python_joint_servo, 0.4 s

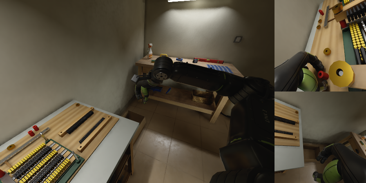R joints 108 69 -91 119 75 -77 51, 467 -283 262, -1 0 -100, 100 0 -1, 30, tips 15 24 124, 24 69 125, 6 69 125, -10 40 66, -21 39 59. L joints 78 74 -105 41 147 -55 -77, 451 640 39, -1 1 -100, -92 40 1, 31, tips 15 -24 124, 23 -69 125, 6 -70 125, -10 -40 66, -21 -39 59. Torso joints 450. Base. Camera 100 -43 590, 73 -42 -54, -50 -87 0
right.servo_j([1.889, 1.207, -1.589, 2.070, 1.312, -1.349, 0.893])
right.gripper.move(0.030)
right.move_thumb(0.015, 0.024, 0.124)
right.move_index(0.024, 0.069, 0.125)
right.move_middle(0.006, 0.069, 0.125)
right.move_ring(-0.010, 0.040, 0.066)
right.move_little(-0.021, 0.039, 0.059)
left.servo_j([1.364, 1.284, -1.841, 0.723, 2.558, -0.964, -1.340])
left.gripper.move(0.031)
left.move_thumb(0.015, -0.024, 0.124)
left.move_index(0.023, -0.069, 0.125)
left.move_middle(0.006, -0.070, 0.125)
left.move_ring(-0.010, -0.040, 0.066)
left.move_little(-0.021, -0.039, 0.059)
torso.move(0.450)
base.move(0.000, 0.000, 0.000)

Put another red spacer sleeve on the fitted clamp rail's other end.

right.move_thumb(0.015, 0.025, 0.124)
left.servo_j([1.359, 1.279, -1.838, 0.710, 2.566, -0.972, -1.346])
left.gripper.move(0.021)
left.move_thumb(0.015, -0.029, 0.124)
left.move_index(0.023, -0.064, 0.125)
left.move_middle(0.006, -0.065, 0.125)
left.move_little(-0.022, -0.039, 0.058)
